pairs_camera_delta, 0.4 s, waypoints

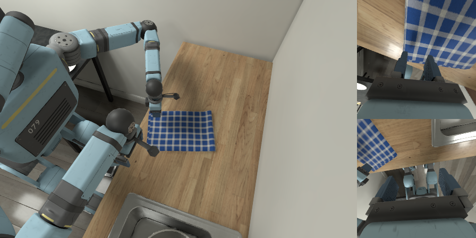R -161 103 736, -2 54 84, -32 79 -52, 94. L -109 -39 1085, -2 54 84, 2 84 -54, 40. Camera 944, 2 -54 -84

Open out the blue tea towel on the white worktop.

R: position x=+0 y=+0 z=+0 | L: position x=-3 y=+19 z=+28 rotation rx=+0.1 ry=+0.0 rz=-0.1
